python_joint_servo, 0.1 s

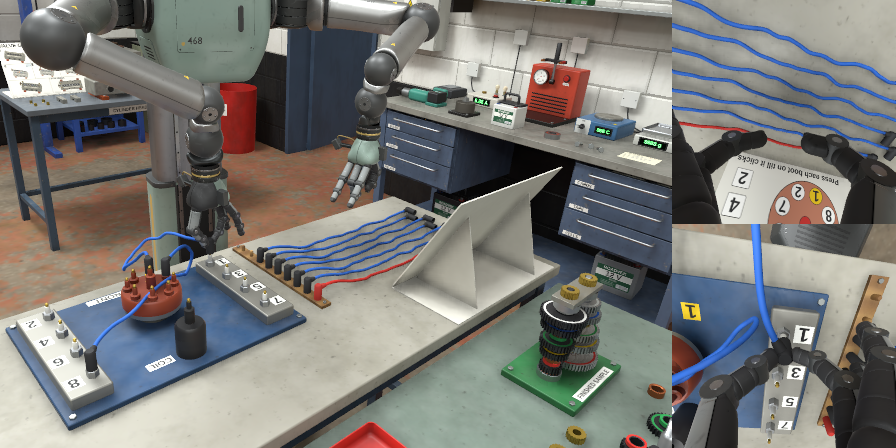R joints 85 32 -117 118 -64 -16 62, 376 -135 107, -3 2 -100, -35 94 3, 10, tips 0 -14 144, 23 78 145, 0 14 146, -23 78 145. L joints 87 56 -109 121 -72 -12 85, 413 265 159, 1 -1 -100, -38 93 -1, 30, tips 0 25 129, 23 -103 129, 0 -23 131, -23 -98 133. Torso joints 915. Base. Camera 1455 -568 672, -74 53 -41, 56 82 6
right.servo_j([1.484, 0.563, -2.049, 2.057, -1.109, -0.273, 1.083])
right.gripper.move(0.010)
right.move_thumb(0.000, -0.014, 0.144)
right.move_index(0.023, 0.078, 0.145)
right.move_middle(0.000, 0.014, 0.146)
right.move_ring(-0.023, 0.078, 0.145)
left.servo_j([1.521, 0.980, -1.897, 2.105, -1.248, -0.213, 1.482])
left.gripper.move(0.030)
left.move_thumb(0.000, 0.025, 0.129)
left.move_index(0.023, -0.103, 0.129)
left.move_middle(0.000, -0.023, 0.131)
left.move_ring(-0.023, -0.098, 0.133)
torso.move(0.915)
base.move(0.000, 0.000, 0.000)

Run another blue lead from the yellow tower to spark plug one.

right.servo_j([1.462, 0.557, -2.076, 2.026, -1.067, -0.292, 1.051])
right.gripper.move(0.000)
right.move_thumb(0.000, 0.009, 0.132)
right.move_index(0.023, 0.077, 0.146)
right.move_middle(0.000, -0.021, 0.125)
left.servo_j([1.520, 0.979, -1.897, 2.103, -1.248, -0.213, 1.482])
left.gripper.move(0.031)
left.move_index(0.023, -0.102, 0.130)
left.move_ring(-0.023, -0.103, 0.129)
